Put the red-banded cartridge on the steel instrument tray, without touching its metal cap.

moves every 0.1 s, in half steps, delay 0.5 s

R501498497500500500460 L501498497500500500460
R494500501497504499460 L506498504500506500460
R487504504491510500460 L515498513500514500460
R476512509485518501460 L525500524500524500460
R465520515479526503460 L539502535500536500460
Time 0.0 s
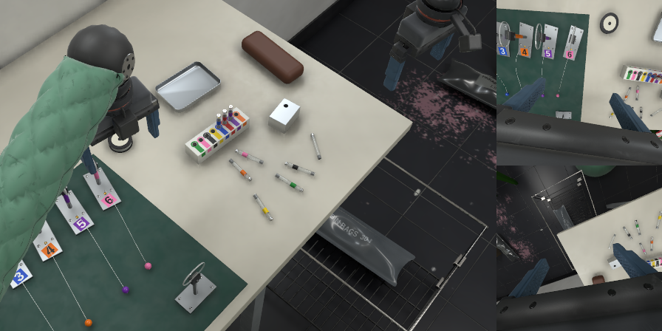C557 R581693427500600499422499437110e704658442 L458705390500600500578500563110e423668269

R458526518475530503462 L547504542500544500464
R452528521470536501500 L553506550500550500500e518506571
R449528522468538502500 L554504552502552499500e521504572
R449528522469538504500 L553502550502552499500e523506571
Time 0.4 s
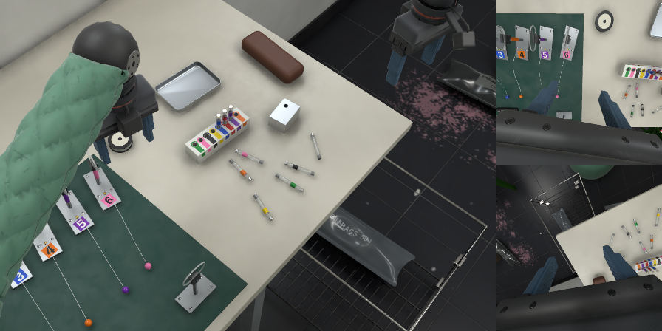C557 R579694428500600494419497442069e703658443 L460705392500600500582500557068e423668271

R447528523470538503500e468520516 L555504549502550499500
R447526523470536501500e463516515 L555504551502550499500
R446524521468536502500 L553502550501552502500
R445528524469538504500 L553502550501552502500
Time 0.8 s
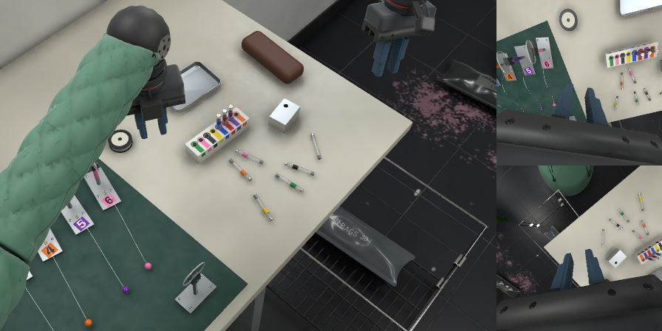C557 R569700433495596474407486465022e698662446 L470707402500600499597500525022e426668283

R444526527469540504500 L556502553502552499500
R444526527469538504500 L555504551502550499500
R446524526470536503500 L552512548500548500500e535514565
R446524526470538501500 L549520547500548500500e537516564
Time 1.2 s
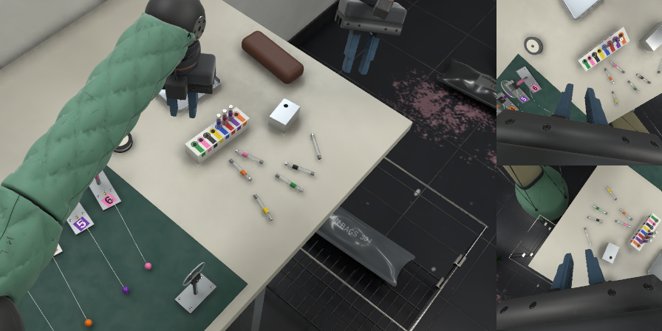C557 R557707439484588455402480497022e692665449 L482709414500600500599500486022e431669297

R444524527470538501500 L540536537502538499500e532522553
R445526529469538504500e469534510 L526554521502524499500e519536535
R448522525472534502500 L511552508502512499500
R453518522477532502500 L503540501
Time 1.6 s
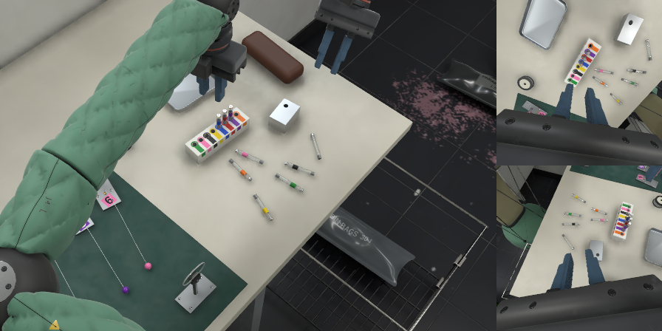C557 R545714446467574442406482530022e687672451 L494710426500600500586500449022e438670312

R466514516481524502500 L501524497
R479508512486516502500 L503506496500500500500
R487502506492510502500
hold
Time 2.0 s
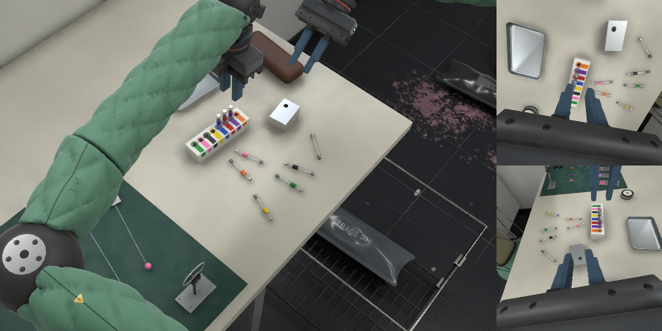C557 R533720453449559437419492558022e683678453 L502720434500600500570499429022e444674321

hold
hold
hold
hold
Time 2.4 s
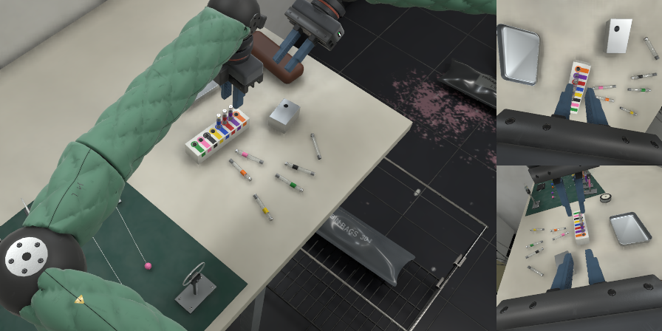C557 R526723457439550439430500571022e681682453 L502724434500600500570500428022e444678322

R499494494 L500496496
R499492494
hold
L498496496
hold
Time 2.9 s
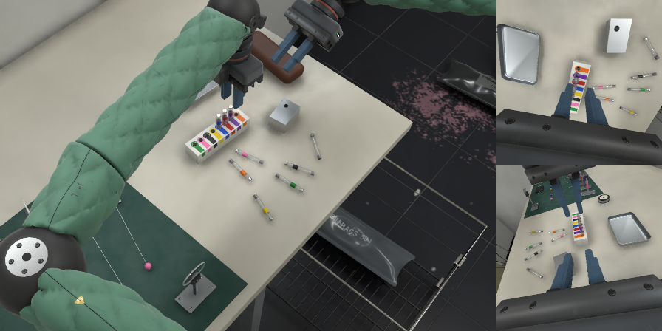C557 R526723457438550439430501572022e681683454 L502724434501600500570500428022e443678322

hold
L501506502
L500520509
L498532510
L498534505
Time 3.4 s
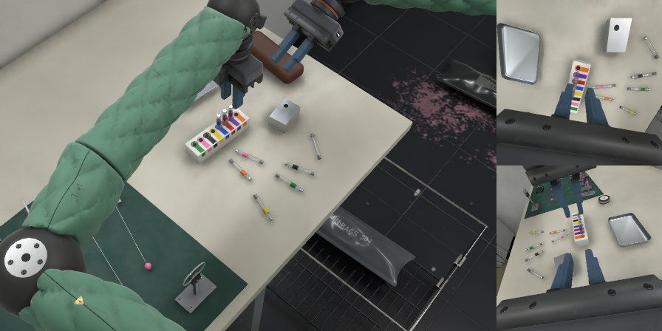C557 R526723457438550439430500572022e681683453 L502724434500600500570500428022e443678321

L500532500
L501530497
L500526496e504518509
L501524497e504516509
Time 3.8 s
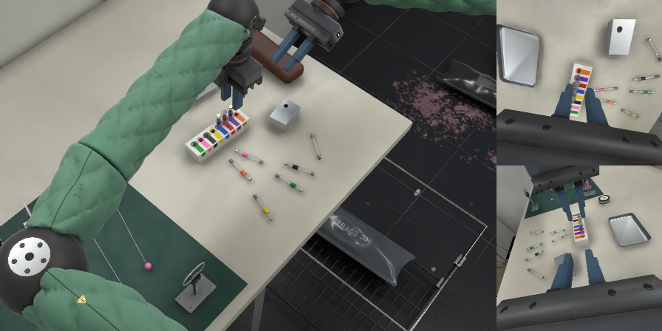C557 R526723457438550439430500572022e681683453 L502728435501600500570499428022e444679322

L501516497
hold
L499496498
hold
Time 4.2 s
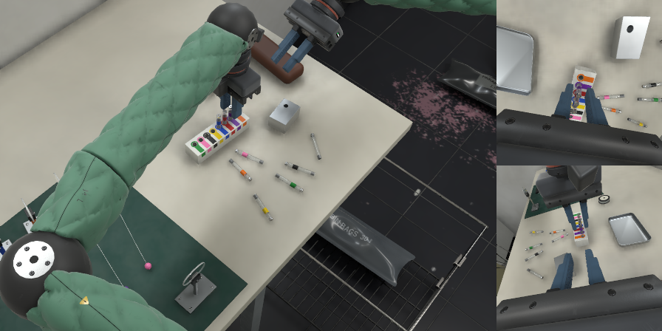C557 R526723457438550439430500572022e681683453 L502735436501600500570499428022e444683323

L498498496501500502484
hold
L501496497
hold
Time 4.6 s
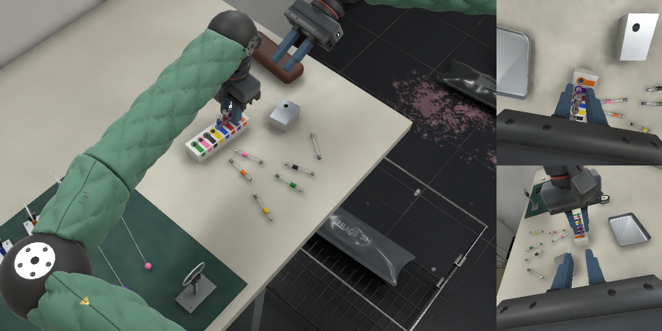C557 R526723457438550439430500572022e681682453 L502739436500600500570500428022e444685323

hold
L499496498500500500497
hold
hold
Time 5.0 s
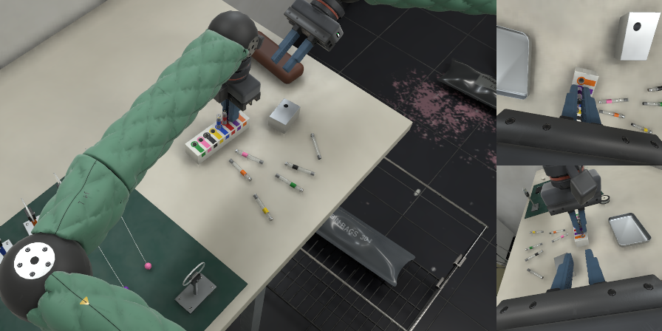C557 R526723457438550439430500572022e681682454 L502739436500600500570500428008e444685323

L501480497
L501462497
L501450497
L498444496
L491430491e504470503
R497498495 L482422480
R485504483 L460444457
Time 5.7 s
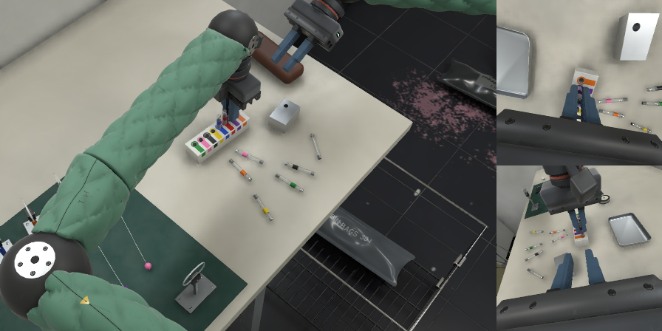C557 R526723457438550439430500572022e681682454 L502737436500600500570500428007e444684323

R467514469 L439472438
R450524455 L432490433e464504438
R439530447e439514511 L437496437
R438532443e434512511 L453496454
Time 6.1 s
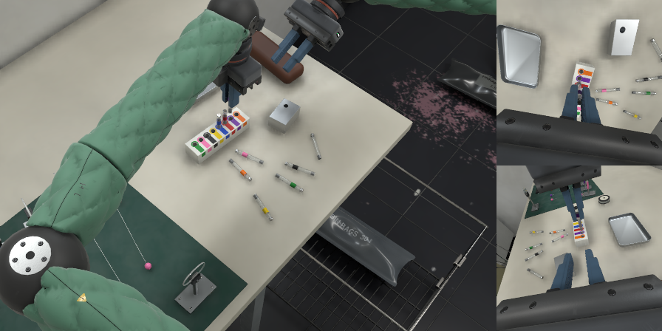C557 R526723457438550439430500572022e681682454 L501725435500600500570500428007e444678322

R440530444e434512510 L469494468
R455524457e444516507 L487498482
R467514469e458514505
R482506482e472516502
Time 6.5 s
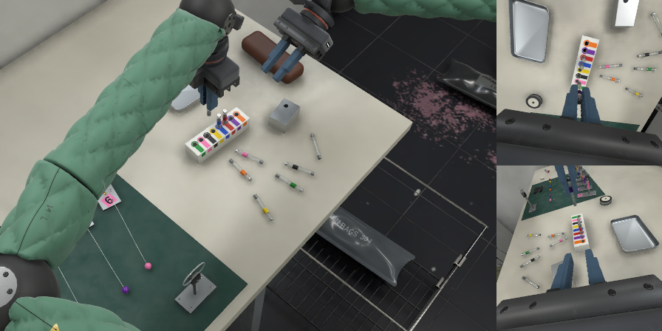C557 R519726451438550439430500572022e675684455 L489718424500600500570500428007e436675309

hold
hold
R501498497
hold
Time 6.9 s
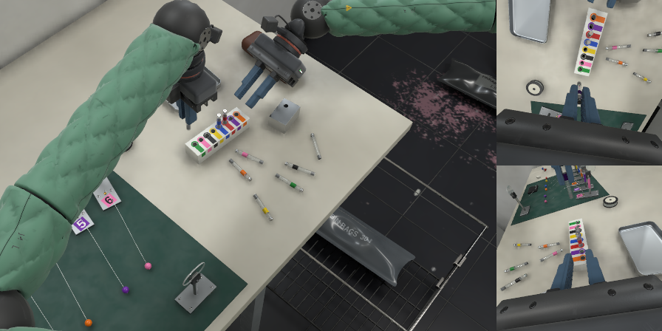C557 R507733440438550439430501572022e665685456 L482717417500600500570500428007e432674301

L499496498
hold
R502498499 L499496498
hold
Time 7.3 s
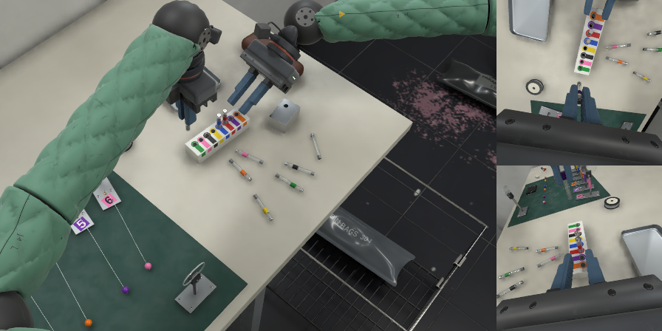C557 R504734438438550439430500572022e662686457 L482717417500600500570500428007e432674301

hold
hold
R488502488
R474508479
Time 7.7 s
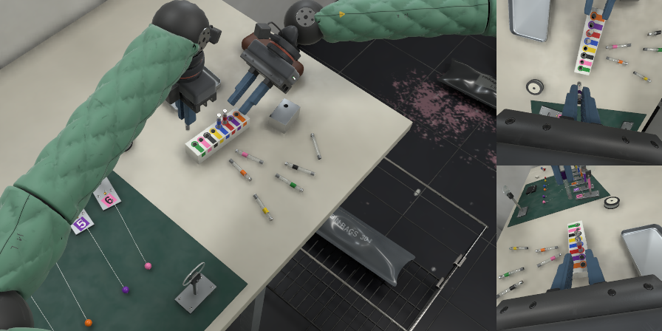C557 R504734438438550439430500572022e662686457 L482717417500600500570500428007e432674301

R473508475
R479504479
R489500485
hold
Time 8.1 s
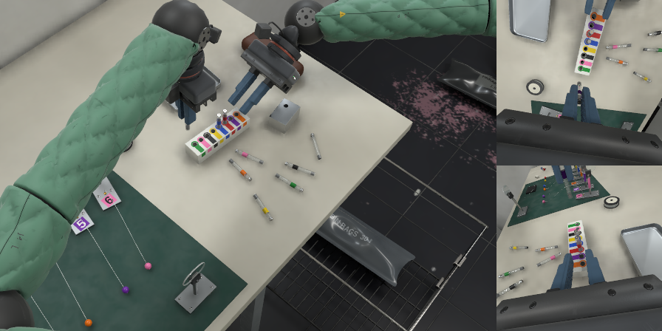C557 R504735438438550439430500572022e663686457 L482717417500600500570500428007e432674301

L501496497
hold
R499496498
hold
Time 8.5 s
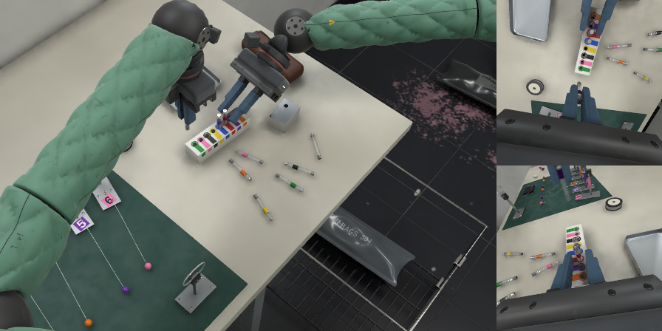C557 R499737434438550439430501572022e658687457 L482717417500600500570500428007e432674301

hold
R498496496
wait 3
R501496497500500500485
hold
hold
